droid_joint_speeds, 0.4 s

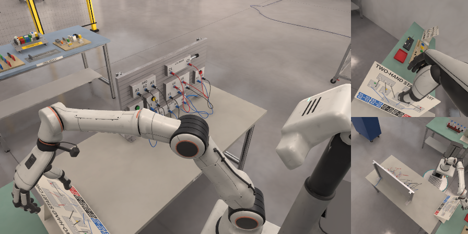R joints -19 29 67 6 80 -85, 652 319 339, -4 -7 -100, 27 96 -8, 92, tips 22 3 177, 30 116 178, 6 118 178, -17 118 172, -39 132 153. Torso joints 531. Base. Camera 36 541 1093, 39 -68 -63, -87 -50 1

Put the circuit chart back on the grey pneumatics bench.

[0.06, 0.39, -0.33, 0.04, -0.04, -0.07, 0.58, 0.000, 0.032, 0.001, -0.001, -0.040, 0.000, 0.000, -0.041, 0.000, 0.000, -0.038, 0.000, 0.001, -0.037, 0.001, 0.000, 0.000, 0.000, 0.000]
